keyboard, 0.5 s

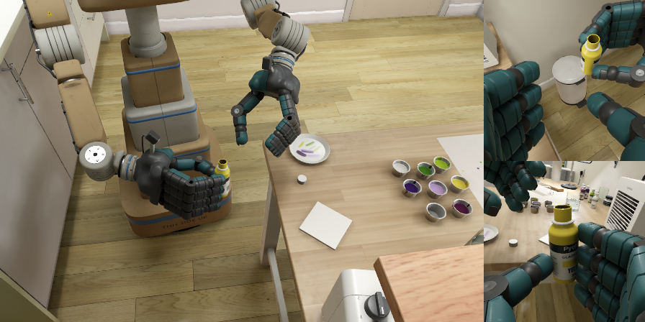R -52 684 505, 98 14 -12, -9 -15 -98, 25, tips 0 -26 179, 43 25 183, 14 25 183, -14 25 183, -43 25 183. L 53 627 597, -27 54 -80, -92 10 38, 55, tips 0 42 180, 43 -39 184, 14 -39 184, -14 -39 184, -43 -39 184. Camera 818, 1 76 64, 100 -2 0

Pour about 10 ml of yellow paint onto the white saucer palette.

R> d17 r24 s10 e2 l4 x15 L> a35 r29 s8 k10 q4 j11
